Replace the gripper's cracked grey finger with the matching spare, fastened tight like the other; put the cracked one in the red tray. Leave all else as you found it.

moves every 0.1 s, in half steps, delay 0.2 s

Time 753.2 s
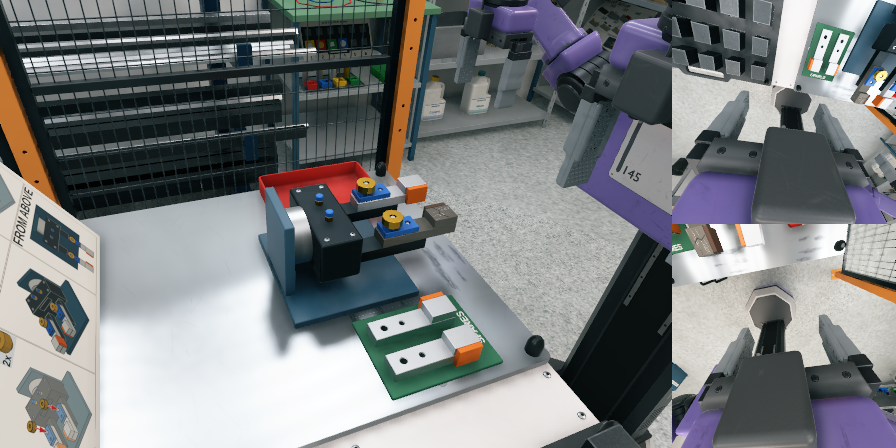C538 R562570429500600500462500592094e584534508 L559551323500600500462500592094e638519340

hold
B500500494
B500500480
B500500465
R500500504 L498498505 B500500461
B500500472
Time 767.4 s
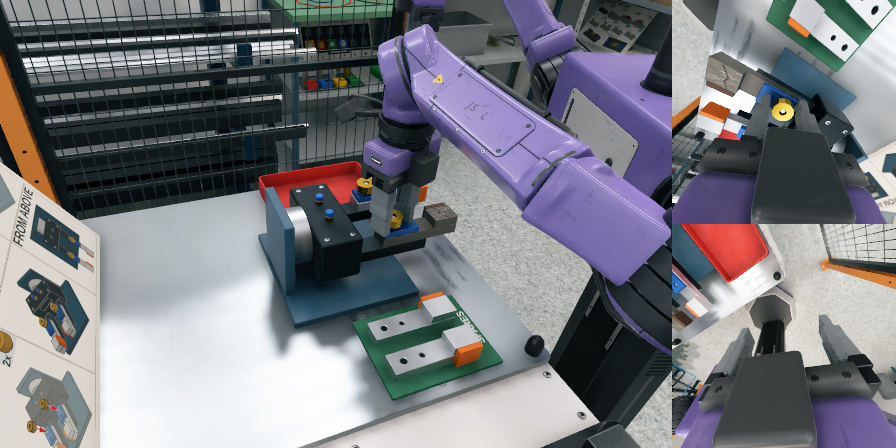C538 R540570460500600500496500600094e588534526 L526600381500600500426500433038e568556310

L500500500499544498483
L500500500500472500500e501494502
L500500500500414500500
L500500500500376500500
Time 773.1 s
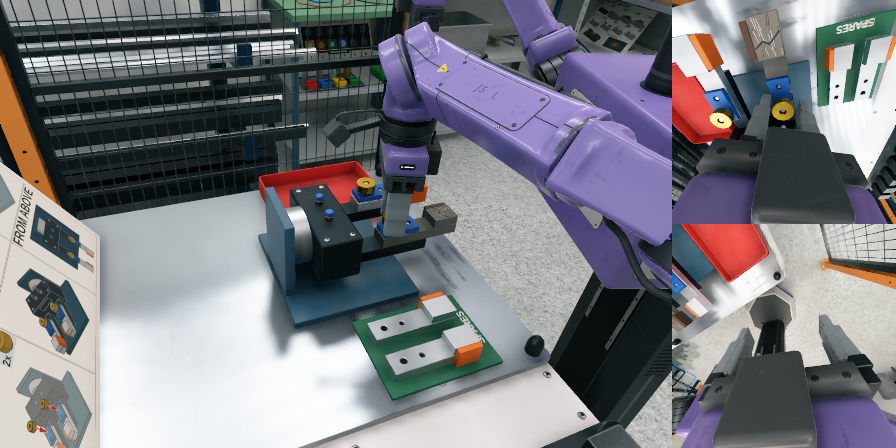C538 R540569460500600500496500600094e588534526 L526599381500600499489499401038e571547311

L500500500500642500500
L500500500500642500500
L500500500500634500500e482548500
L500500500500596500500
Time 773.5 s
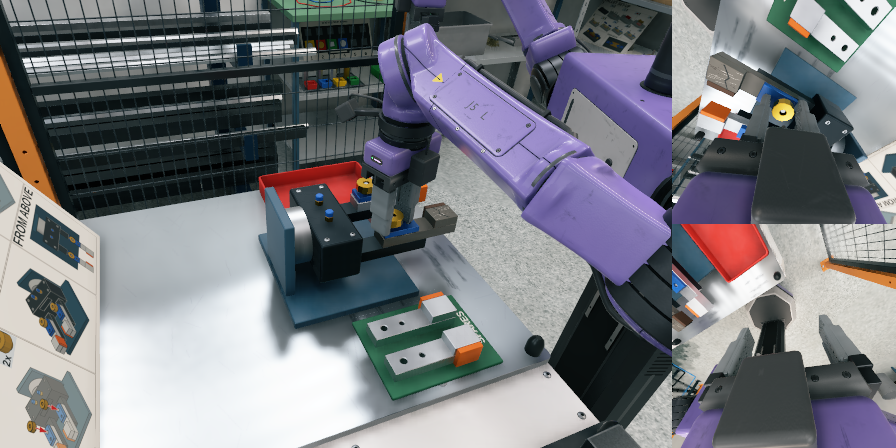C538 R540570460500600500496500600094e588534526 L526599381500600500426500433038e568556310

L500500500500544500483
L500500500500472500500
L500500500500414500500
L500500500500376500500e517458498
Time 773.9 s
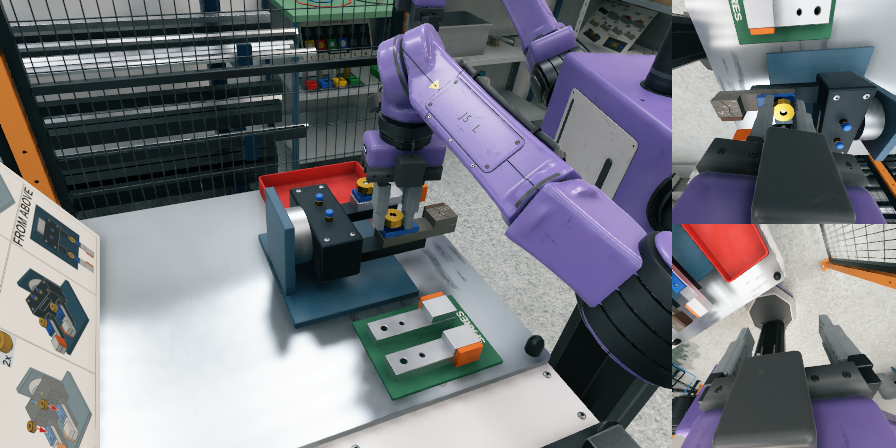C538 R540570460500600500496500600094e588534526 L526599381500600500401500487029e566562310

L500500500500360500500
L499500498500356500490
L499500498500356500500e519452506
L499500498500356500500
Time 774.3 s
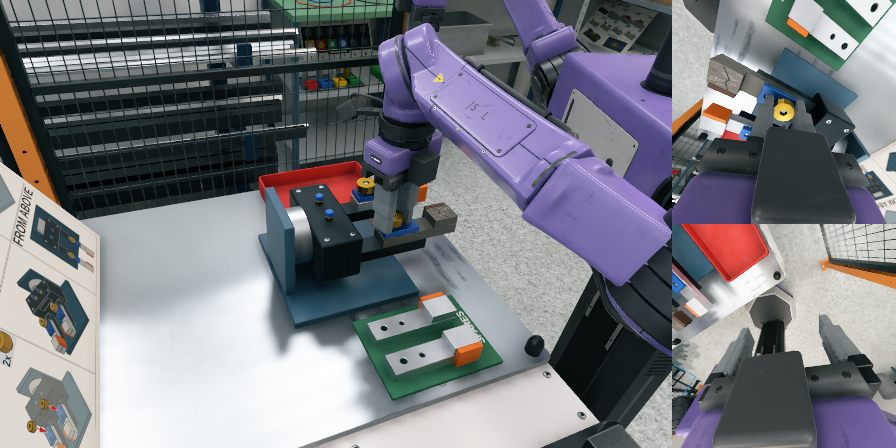C538 R540570460500600500496500600094e588534526 L526599381500600500431500427029e568556310

L499500498500356500500
L499500498500356500500e520452512
L499500498500356500500
L499500498500356500500
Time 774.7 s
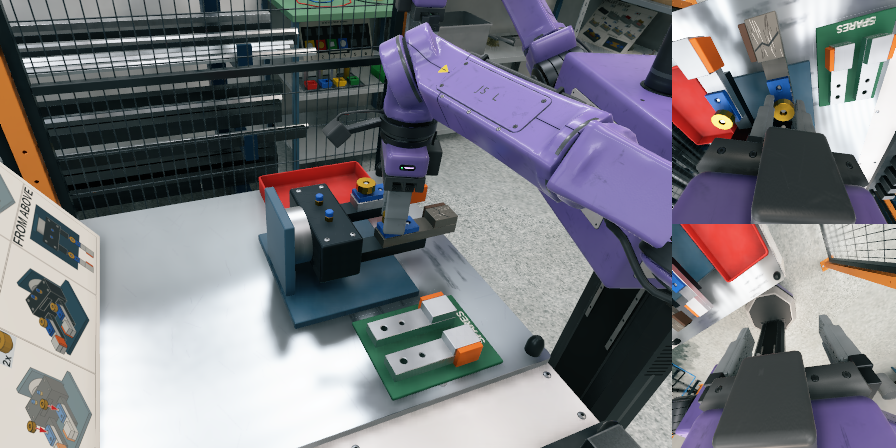C538 R540570460500600500496500600094e588534526 L526599381500600500497500400029e571547311

L499500498500358500500e523452520
L499500498500358500500
L498500496500356500500
L498500496500356500500e526450529
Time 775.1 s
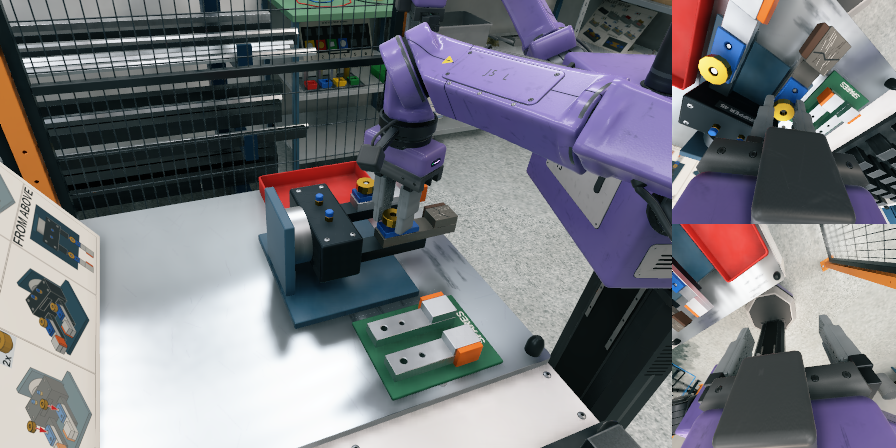C538 R540570460500600500496500600094e588534526 L526599382500600500578500438029e575539313

L500500496499356498500
L500500496499358498500
L500500496499358498500e531448543
L501500497499358498500
